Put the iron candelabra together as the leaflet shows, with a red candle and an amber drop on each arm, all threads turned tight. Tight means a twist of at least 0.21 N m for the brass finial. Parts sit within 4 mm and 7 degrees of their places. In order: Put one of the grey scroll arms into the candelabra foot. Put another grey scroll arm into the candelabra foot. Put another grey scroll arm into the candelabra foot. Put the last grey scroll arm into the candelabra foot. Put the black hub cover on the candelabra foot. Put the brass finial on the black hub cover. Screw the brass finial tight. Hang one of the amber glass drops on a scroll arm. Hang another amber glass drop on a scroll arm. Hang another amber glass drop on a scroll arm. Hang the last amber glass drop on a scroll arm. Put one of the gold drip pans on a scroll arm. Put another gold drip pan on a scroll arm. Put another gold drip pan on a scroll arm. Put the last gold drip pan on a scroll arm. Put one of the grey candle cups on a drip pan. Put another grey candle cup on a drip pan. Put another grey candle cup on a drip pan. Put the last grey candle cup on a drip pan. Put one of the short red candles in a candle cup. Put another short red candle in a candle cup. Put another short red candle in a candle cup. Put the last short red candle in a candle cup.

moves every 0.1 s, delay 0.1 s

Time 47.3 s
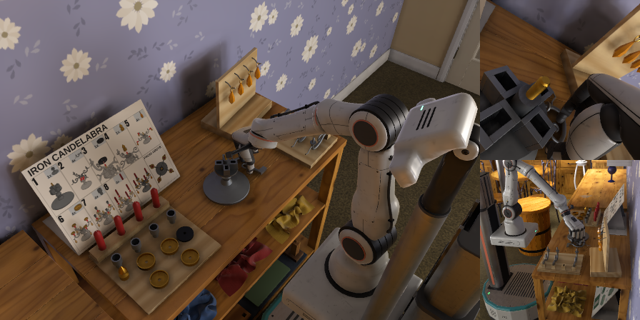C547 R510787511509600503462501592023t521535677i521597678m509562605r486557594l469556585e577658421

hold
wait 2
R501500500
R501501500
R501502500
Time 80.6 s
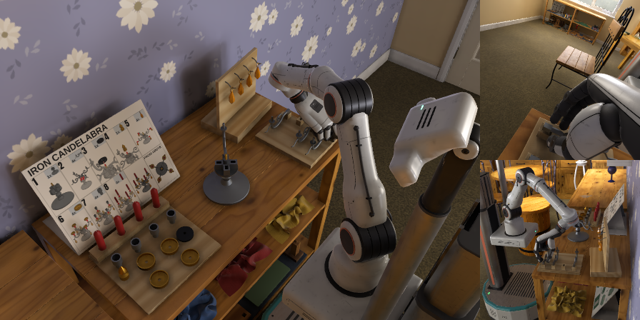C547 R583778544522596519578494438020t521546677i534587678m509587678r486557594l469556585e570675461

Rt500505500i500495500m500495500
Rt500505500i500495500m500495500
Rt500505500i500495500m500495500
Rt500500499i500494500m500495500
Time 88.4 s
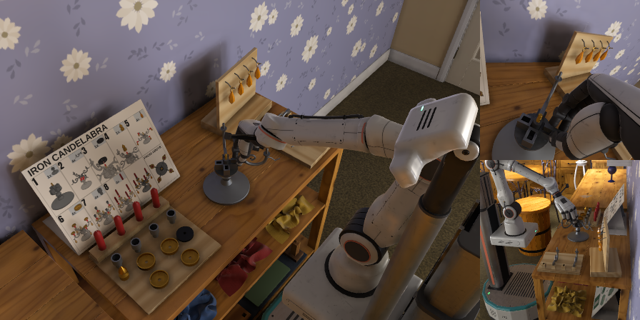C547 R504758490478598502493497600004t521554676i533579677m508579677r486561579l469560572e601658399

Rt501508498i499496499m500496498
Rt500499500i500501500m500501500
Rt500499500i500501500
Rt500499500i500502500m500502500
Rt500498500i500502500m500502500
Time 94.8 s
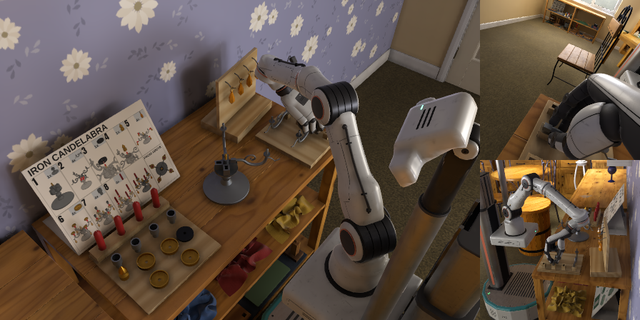C547 R571778554521596519578495437007t522552677i533581678m509580679r486557594l470555585e564683469

Rt501514496i499496498m500493497r500500498l500500498
Rt502526491i498490496m499487495r500500496l501500496
Rt503532487i497486494m499484492r500500496
Rr500500496l501501496
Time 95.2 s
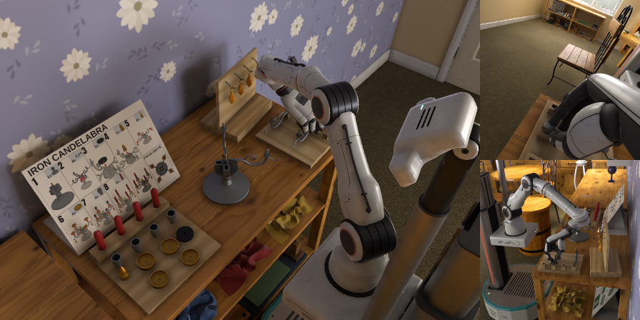C547 R571778554521596519578495437004t521554676i534579678m509579678r486557591l470555582e564683469

Ri497486495m499484492r500500496l501501496
Rr500501496
Rr500501496l500501497
R501497499i497486494r500501496l500501497
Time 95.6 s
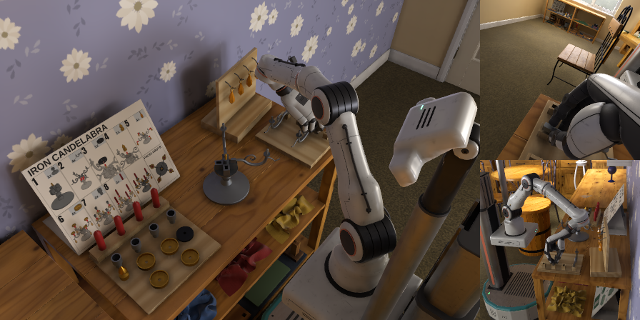C547 R571778554521596519578495437004t521554676i533579678m509579678r486557586l471556577e564683469

R501491499
R500483499r499501497l500501497
R500476499
R500474498r499502498l500501498
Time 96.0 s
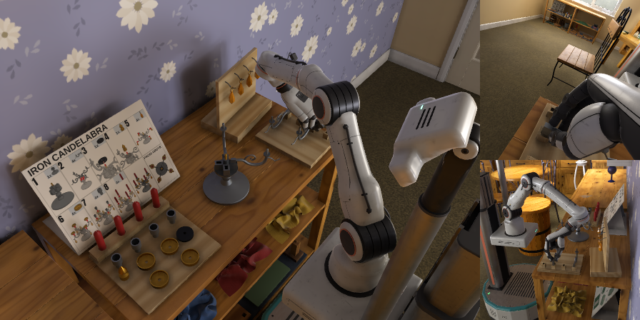C547 R571775554521596519578495438004t521554676i533579677m509579678r486558582l470558574e565682468

R498466495501499501500
R493458491501498502500
R486453483502495504500r500502499l500501500
R479454476503492506500
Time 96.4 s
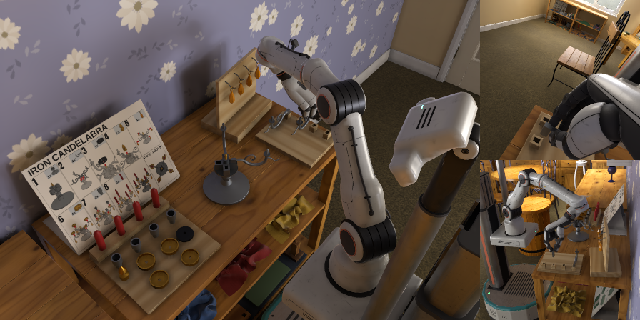C547 R569758551518596521580498440004t521554676i533579677m509579678r486560580l469559573e566677462

R472458468504491507500
R468464463503490507500
R466472461502489506500
R464476460501488506500
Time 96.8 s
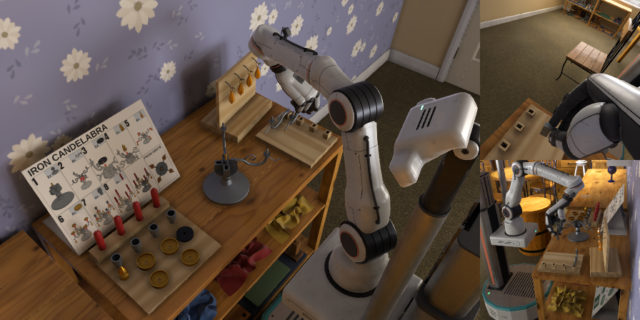C547 R555741538505596528587510452004t521554676i533579677m509579678r486561580l469560572e569665444

R461481458500488505500
R461485458499488503500
R460490459499488502500
R459493458498488501500
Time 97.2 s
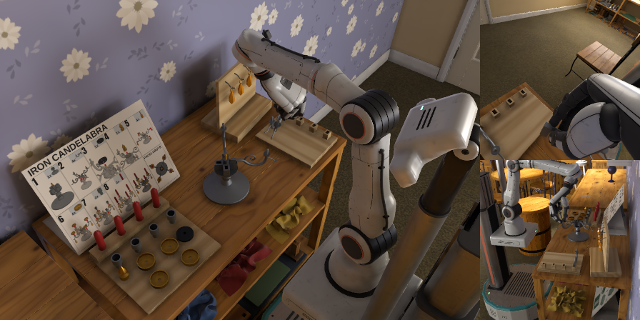C547 R537733520494595530594515470004t521554676i533579677m509579678r486561580l469560572e573660428

R459496458497488500500
R458498459497488498500
R458503459497489496500
R458507459497489495500
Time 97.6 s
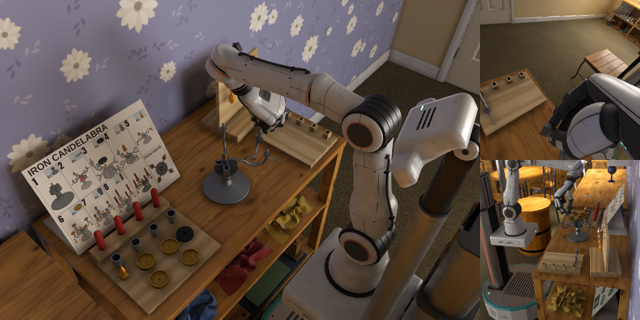C547 R518732502491596526598512487004t521554676i533579677m509579678r486561580l469560572e573658422

R458512460497489494500
R459517461497490492500
R465526466498491492500
R472531474499493493500
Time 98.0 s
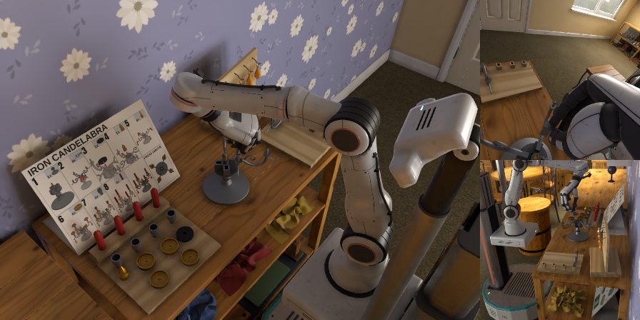C547 R501738485499597522600501502004t521554676i533579677m509579678r486561580l469560572e563661422

R483528484499496495500
R493521494499498498500
R499511499
hold
